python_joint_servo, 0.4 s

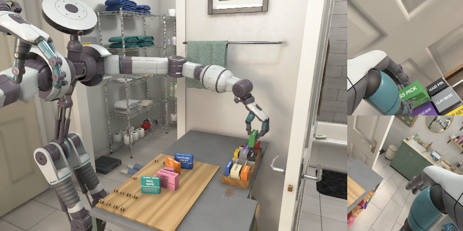R joints 3 77 65 119 90 -107 19, 405 -563 1390, 0 0 -100, 100 0 0, 119, tips 21 -14 152, 30 130 154, 6 130 155. L joints 104 32 -102 57 83 -52 20, 949 270 988, -14 9 -99, -98 15 15, 24, tips 21 -34 153, 34 -78 155, 9 -78 154. Torso joints 526. Base. Camera 951 -1081 1490, -31 90 -29, 95 32 -1
right.servo_j([0.056, 1.351, 1.136, 2.083, 1.572, -1.861, 0.326])
right.gripper.move(0.119)
right.move_thumb(0.021, -0.014, 0.152)
right.move_index(0.030, 0.130, 0.154)
right.move_middle(0.006, 0.130, 0.155)
left.servo_j([1.813, 0.557, -1.780, 0.990, 1.441, -0.909, 0.345])
left.gripper.move(0.024)
left.move_thumb(0.021, -0.034, 0.153)
left.move_index(0.034, -0.078, 0.155)
left.move_middle(0.009, -0.078, 0.154)
torso.move(0.526)
base.move(0.000, 0.000, 0.000)

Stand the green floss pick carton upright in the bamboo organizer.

left.servo_j([1.797, 0.536, -1.780, 0.928, 1.444, -0.894, 0.333])
left.gripper.move(0.009)
left.move_thumb(0.024, -0.050, 0.149)
left.move_index(0.033, -0.070, 0.152)
left.move_middle(0.009, -0.071, 0.151)
